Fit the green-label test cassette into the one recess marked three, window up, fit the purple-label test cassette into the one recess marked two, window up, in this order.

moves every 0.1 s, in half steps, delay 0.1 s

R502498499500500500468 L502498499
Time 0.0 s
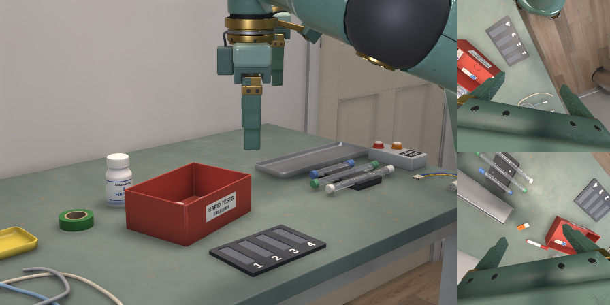C516 R522553560500600500500500400110e574523602 L505556462499600500500500400110e537511397

R492506488500494500500 L499498496
R475518474500486500500 L499500488
R458530456500476500500 L498500482
R445538441500470500500 L494500477
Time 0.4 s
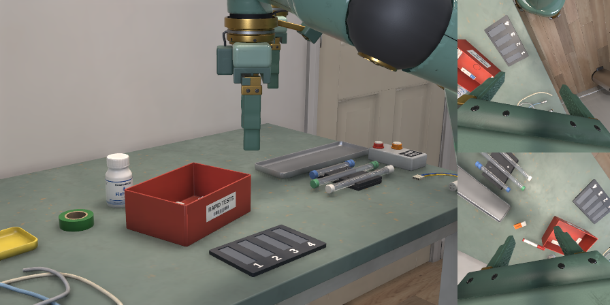C516 R517557555500600500510500400078e569523600 L505556460499600500500500400110e537511395

R437544434500466500500 L495500475
R435546433498464501500 L494500470
R435546430499464503500 L493498466
R435546430499464503500 L492498464
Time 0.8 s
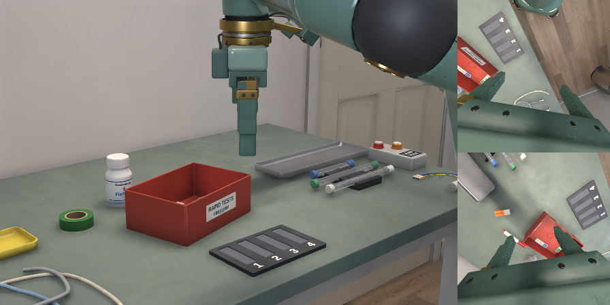C516 R503566542501600500534500406078e554527590 L503556454499600500500500400110e538512391

R435546430499464503500 L494498463
R434548432499464503500 L493500461
R434548432498464501500 L491500462
R435546430500464500500 L492498464
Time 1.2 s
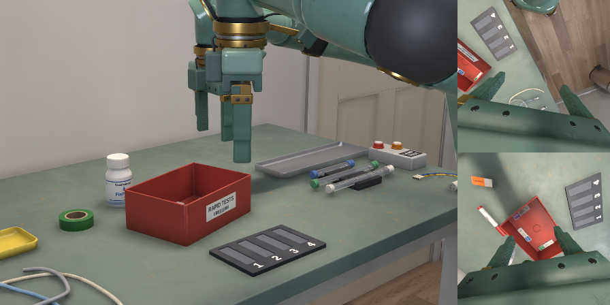C516 R489576527501600500557499418078e540534576 L501556446499600501500501400110e540513385

R436546432501464502500 L495498467
R436546432499464503500 L494498470
R441542439499466503500 L495500475
R448536446499470503500 L495498479
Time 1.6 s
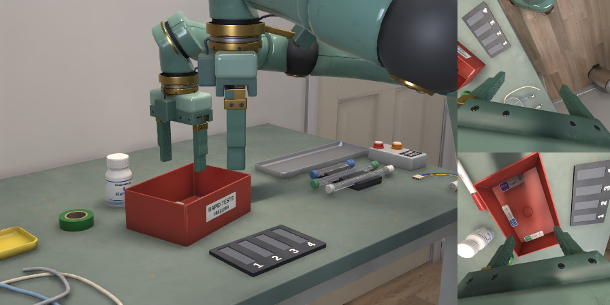C516 R475585514501600500576499435078e531542557 L500556440499600500500500400110e541514381

R465524463499480503500 L500498486
L500498493
hold
hold
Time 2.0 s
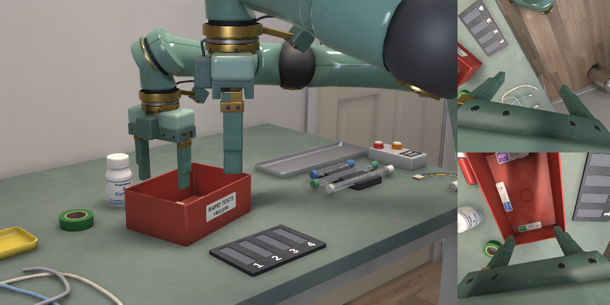C516 R471588509501600500582499442078e529544550 L499556438499600500500500400110e541514380

R500498500
hold
L503498501
hold
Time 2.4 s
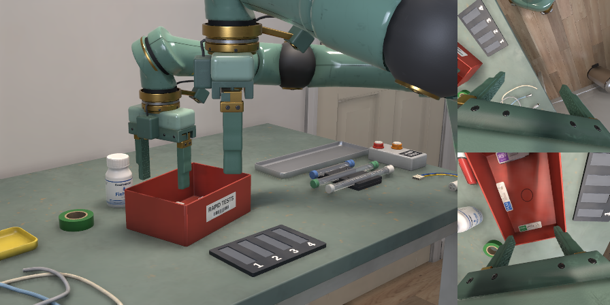C516 R470588509500600500582500442078e529544550 L499556438499600500500500400110e542514380

hold
L502498499
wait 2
R497518499
R494540499
R491560497500498500500
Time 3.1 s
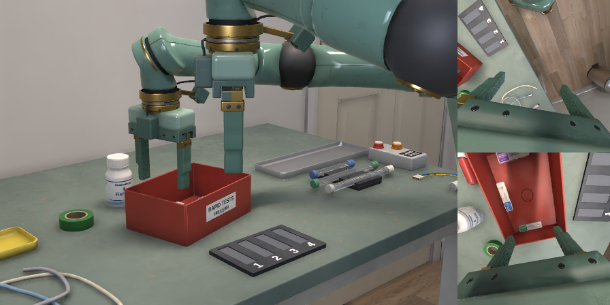C516 R470591509500600500582500442078e529547549 L499556438499600500500500400110e542514380

R488566496501498502500
R488564496
R489556498
R493542500
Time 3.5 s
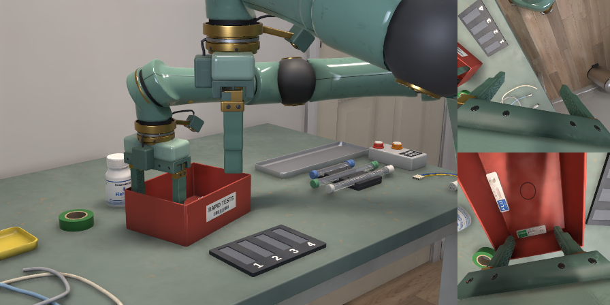C516 R467604509500600500582500443078e529554545 L499556438499600500500500400110e542514380

R497530499
R502516499
hold
hold
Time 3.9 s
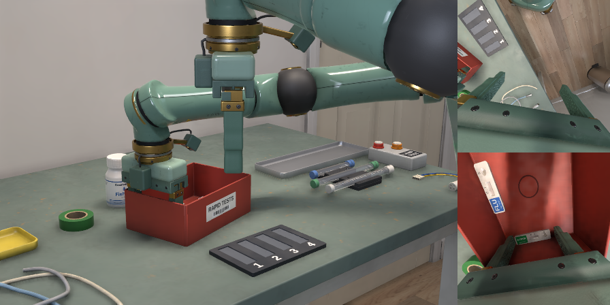C516 R466610508500600500582500443078e529556544 L499556438499600500500500400110e542514380

hold
hold
R501496502
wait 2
R502498499
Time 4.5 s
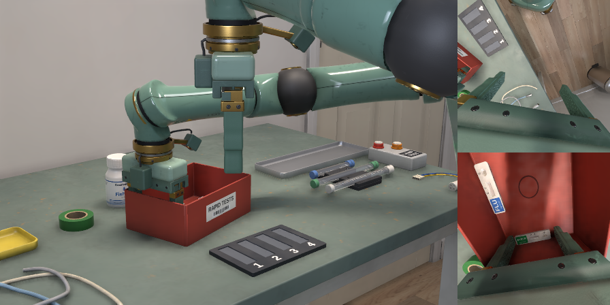C516 R466610509500600500582500443078e529556545 L499556438499600500500500400110e542514380

hold
hold
R500498500500500500485
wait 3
R506486501
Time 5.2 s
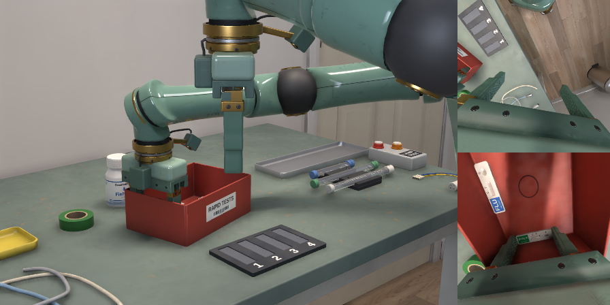C516 R466610509500600500582500443069e529556544 L499556438499600500500500400110e542514380

R513466501
R516438501500502500500 L503498501
R517412500500506500500
R531406496500508500500
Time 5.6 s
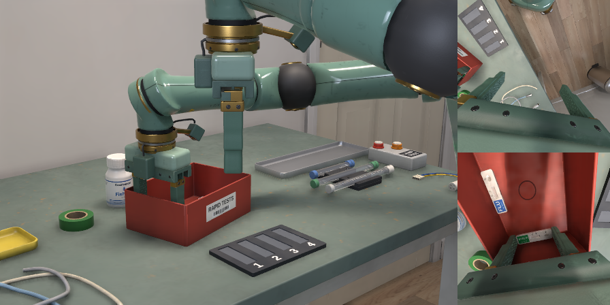C516 R469601509499600500582501442069e529550549 L499556438499600500500500400110e542514380

R557416488499510498500
R580442482499512498500
R598470476501512497500
R608492474501512497500
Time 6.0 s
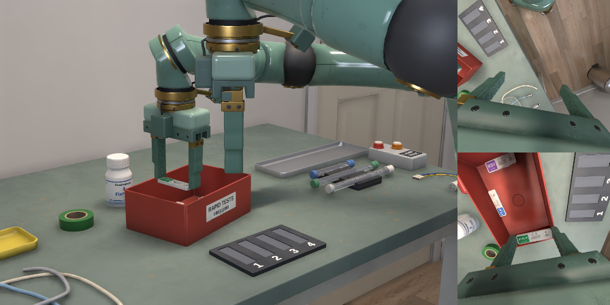C516 R481586506498600500577501436069e532543558 L499556438499600500500500400110e542514380

R612502472499512496500
R607512472498512497500
R603530473499512498500
R589554478501512497500e505528514
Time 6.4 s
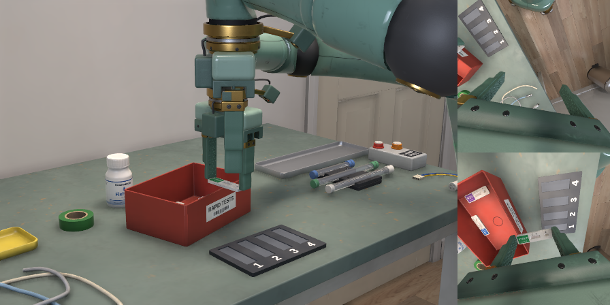C516 R503588500499600500571501429069e534541565 L499556438499600500500500400110e542514380

R571576483501510497500
R550578488499508498500
R532566493499506498500
R517542496499504498500
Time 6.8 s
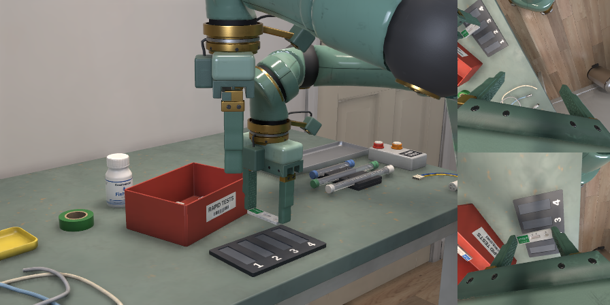C516 R517602497500600501566501425069e535550566 L499556438499600500500500400110e542514380

hold
R502504499
hold
hold
R504504502
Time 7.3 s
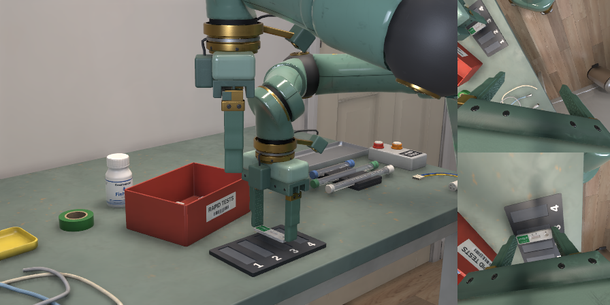C516 R518606496500600500565500424069e535552566 L499556438499600500500500400110e542514380

R505510504500502500500
R504514502
R503512501
R503508501
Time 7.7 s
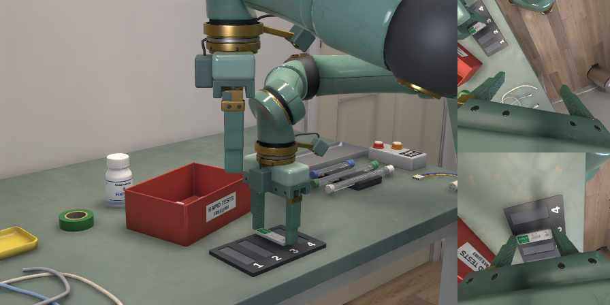C516 R518609497501600500564500423069e535553566 L499556438499600500500500400110e542514380

R503506501
hold
R500500500
hold
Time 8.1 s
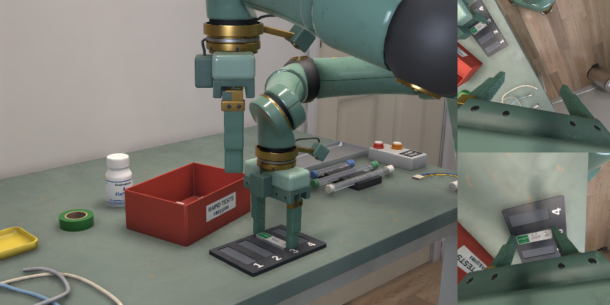C516 R518610497501600500564500423069e535554566 L499556438499600500500500400110e542514380

hold
R502500499501500502510
R502500499501500502509
hold
hold
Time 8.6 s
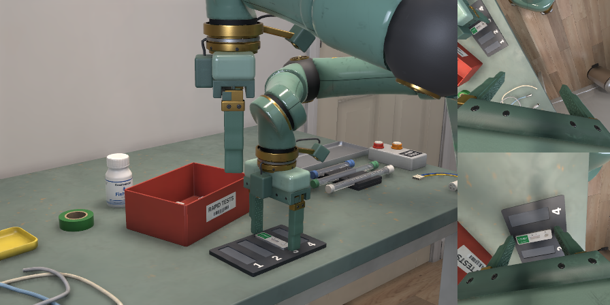C516 R518610497500600501564501423078e535554566 L499556438499600500500500400110e542514380

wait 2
R499476503
R496450505500498500500
R483424514500492500500
R469412526499488498500
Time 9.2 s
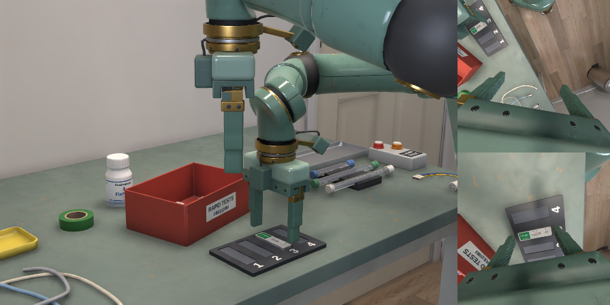C516 R518603497500600500565500424078e535547567 L499556438499600500500500400110e542514380

R452416543499486498500e510462522
R436434556500484500500
R424462567500484500500
R416486572500486500500
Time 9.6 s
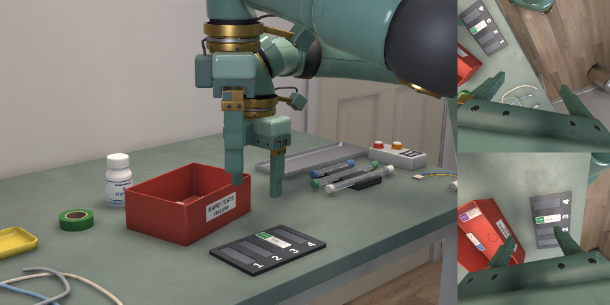C516 R506588507500600500573500432078e538542572 L499556438499600500500500400110e542514380

R415502573500486500500
R418506571501486502500
R431508562501488502500
R445508550501490502500
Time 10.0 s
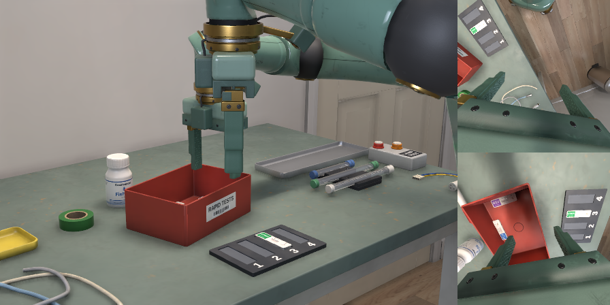C516 R489587522501600499580499440078e538545573 L499556438499600500500500400110e542514380

R468506527
R490502510
hold
hold
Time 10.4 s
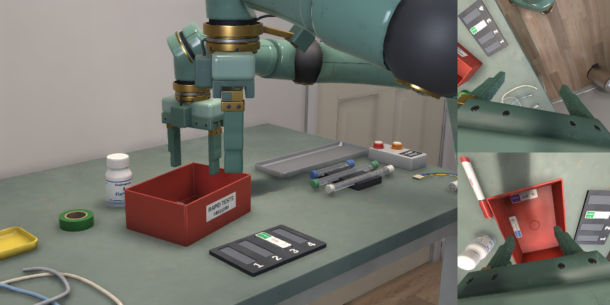C516 R483588527500600499582499443078e538546573 L499556438499600500500500400110e542514380

hold
hold
hold
R501500497
hold
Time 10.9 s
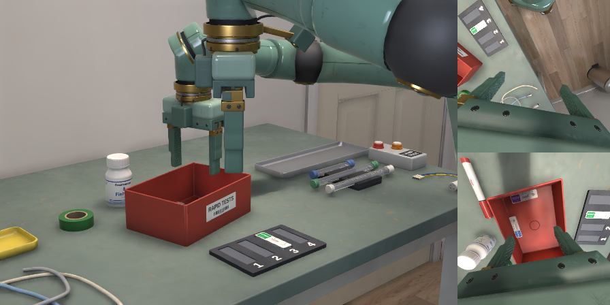C516 R483588527500600499582500442078e538546573 L499556438499600500500500400110e542514380

hold
hold
R509510513
R515524526
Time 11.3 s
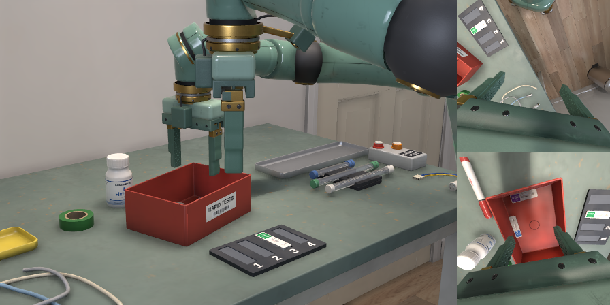C516 R484589528500600499582500442078e538547573 L499556438499600500500500400110e542514380

R522536539
R523542545
R525550546502498499500
R523554545
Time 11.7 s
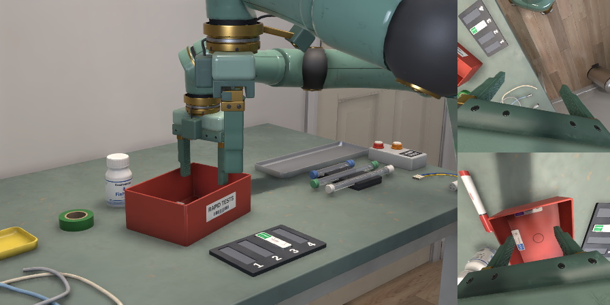C516 R488598536500600500582500443078e544552581 L499556438499600500500500400110e542514380

R518552536
R512546528
R507536514501500502500
R503526505
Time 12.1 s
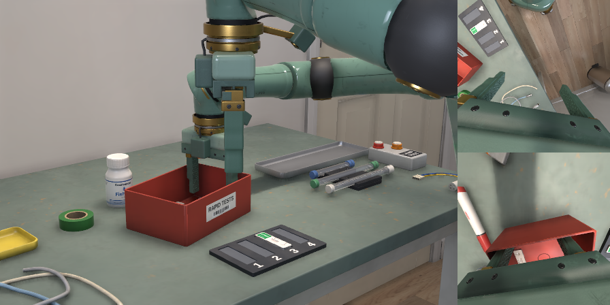C516 R491608542500600500582500443078e548557585 L499556438499600500500500400110e542514380

hold
R502504499
hold
hold
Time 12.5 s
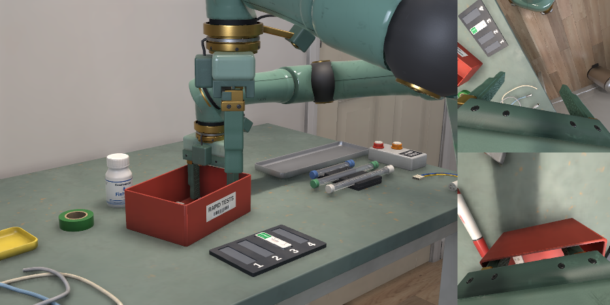C516 R491610542500600500582500443078e549558585 L499556438499600500500500400110e542514380

R500498500500500500485
hold
hold
hold
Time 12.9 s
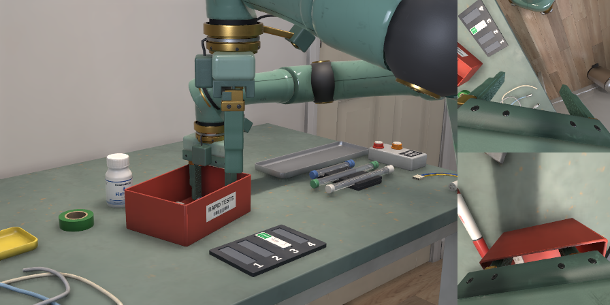C516 R491610542500600500582500443069e549558585 L499556438499600500500500400110e542514380

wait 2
R501474494
R502446489
R503416483500504500500
R506404477500508500500
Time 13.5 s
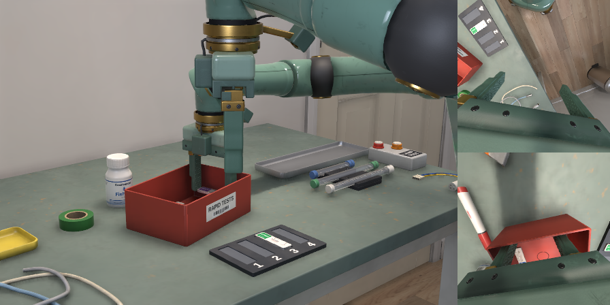C516 R491600540500600500582501442069e547553585 L499556438499600500500500400110e542514380

R516412453500510500500
R527434426499512498500
R534464404499512498500
R537486395500510500500e467484452
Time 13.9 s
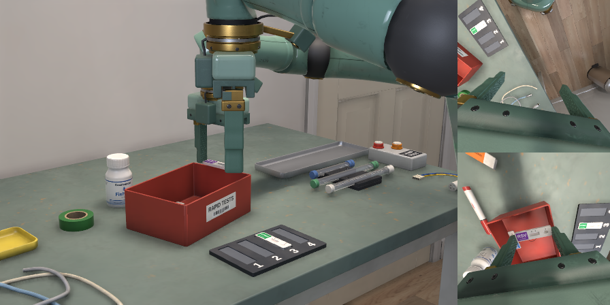C516 R496587526500600500576500436069e542543580 L499556438499600500500500400110e542514380

R540498392500510500500e465492446
R542502391497512499500e466492441
R540518395497512499500e469500441
R536536400498512501500e471514437
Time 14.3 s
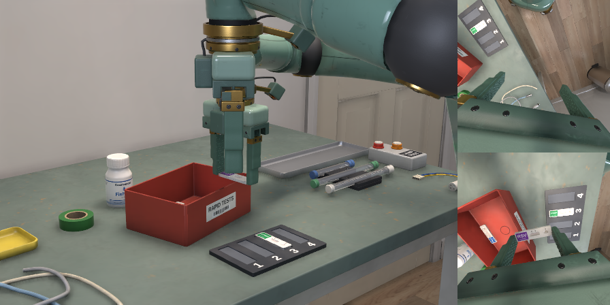C516 R504588504500600500571500429069e535541568 L499556438499600500500500400110e542514380

R531562418500510500500
R525576437498510501500
R516576460497508499500
R509558477497506499500
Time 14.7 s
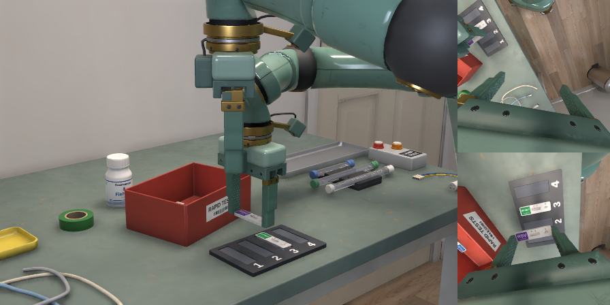C516 R508602490500600500566500424069e531549558 L499556438499600500500500400110e542514380

R504534492
R503512498
hold
hold
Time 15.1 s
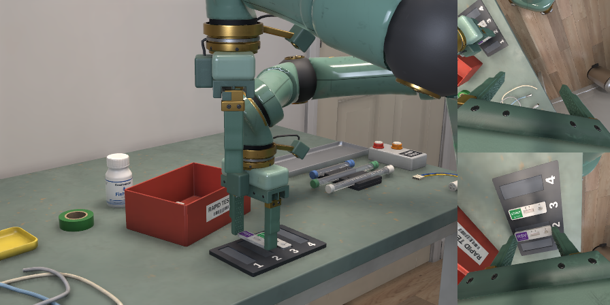C516 R509606489500600500565499424069e532552557 L499556438499600500500500400110e542514380

hold
hold
hold
R499498503
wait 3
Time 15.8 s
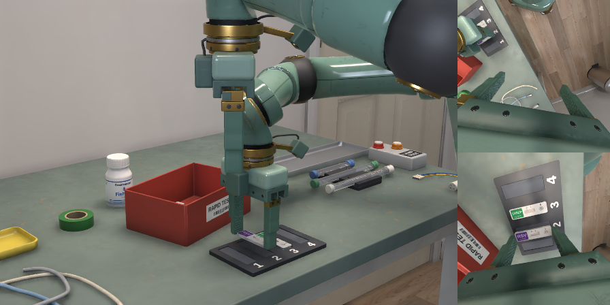C516 R509606489500600500565499424069e532552557 L499556438499600500500500400110e542514380

R503506501
R504510502
R504512502
R503508501
R502506499
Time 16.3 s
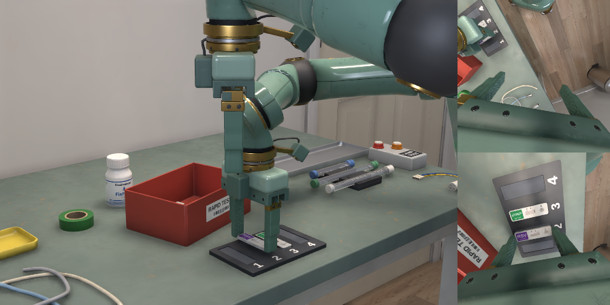C516 R509608489500600500565500424069e532554558 L499556438499600500500500400110e542514380

R502504499
R502504499
R500504500
hold
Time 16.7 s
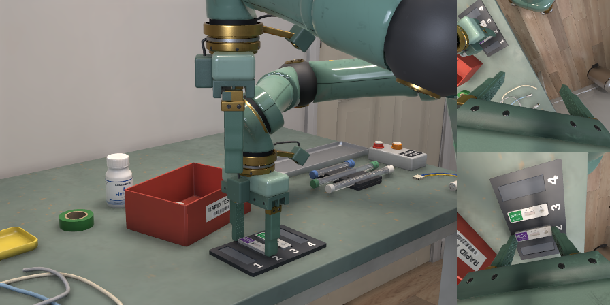C516 R509610489500600500565499424069e532555557 L499556438499600500500500400110e542514380

hold
hold
R503500501500500500510
R503500501500500500509
hold
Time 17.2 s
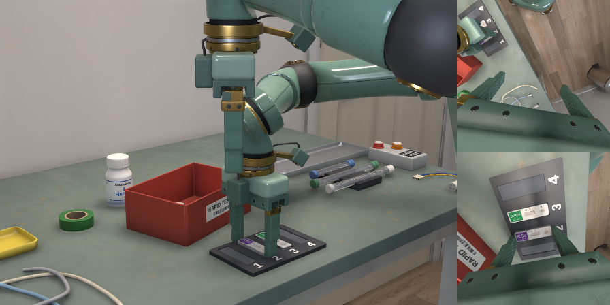C516 R509610489500600500565499424079e532555557 L499556438499600500500500400110e542514380

R500498500
R500488500
R502470499
R502446499
